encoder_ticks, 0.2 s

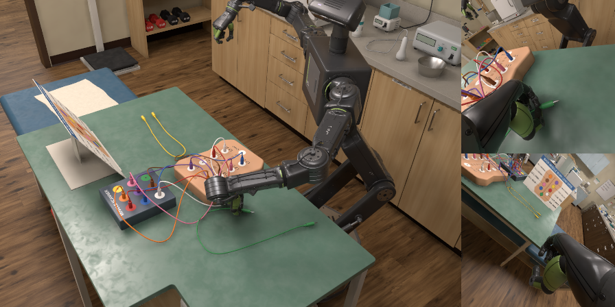R joints 82 90 -60 101 110 -78 -23, 403 -429 1109, -1 1 -100, 81 58 0, 11, tips 17 28 107, 17 66 108, 6 43 74, -10 40 66, -21 39 60. L joints 73 60 -81 59 118 -102 -103, 414 428 901, -20 6 -98, 27 96 0, 0, tips 18 -37 105, 20 -52 107, 7 -43 69, -10 -40 61, -21 -39 55. Torso joints 429. Base. Camera 550 1476 1989, -7 -78 -62, -100 9 1
2983,3078,1364,3194,3295,1164,1787,11,17,28,107,17,66,108,6,43,74,-10,40,66,-21,39,60,2877,2735,1125,2720,3394,888,880,0,18,-37,105,20,-52,107,7,-43,69,-10,-40,61,-21,-39,55,429,0,0,2048

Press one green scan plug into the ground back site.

2983,3078,1364,3195,3295,1164,1787,11,17,28,106,17,66,108,6,44,74,-10,40,66,-21,39,60,2894,2743,1134,2731,3394,868,898,0,19,-43,103,21,-46,105,7,-43,66,-10,-40,58,-20,-39,54,429,0,0,2048
